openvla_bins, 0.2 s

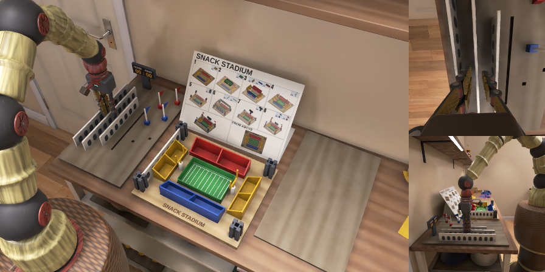R -366 -98 1414, 1 65 76, 88 35 -31, 22. Base. Camera 1085, -1 -65 -76

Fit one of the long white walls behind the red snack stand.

128 128 128 128 128 128 0 128 128 128
